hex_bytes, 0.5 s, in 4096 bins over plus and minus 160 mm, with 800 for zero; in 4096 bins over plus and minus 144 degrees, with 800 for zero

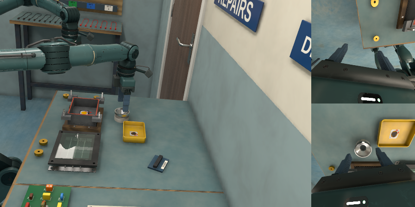R -53 552 1056, 0 100 -1, 31 -1 -95, 72. L -302 495 1243, 1 100 -1, -28 -1 -96, 88. Base. Camera 623, 6 45 89, 99 -13 0

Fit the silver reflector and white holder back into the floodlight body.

7FA7FD96380080080057F800800800800800800340800800800
